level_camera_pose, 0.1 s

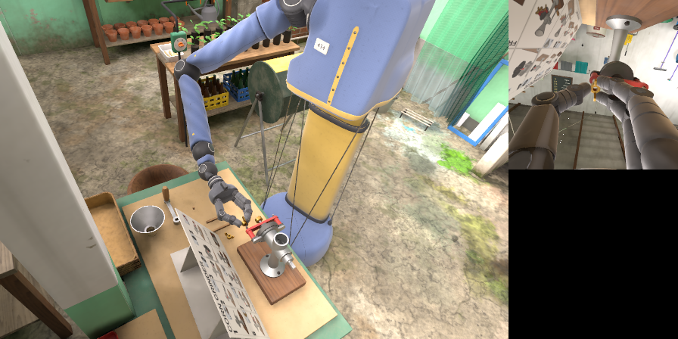R 41 920 639, 52 -1 -85, 85 10 52, 7, tips 0 -15 176, 15 14 178, -15 15 178. Base. Camera 1964, 7 72 69, 100 -9 0
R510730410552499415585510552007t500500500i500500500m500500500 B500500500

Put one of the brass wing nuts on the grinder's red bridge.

R511730409552499415585509552000t500506498i500495498m500495498
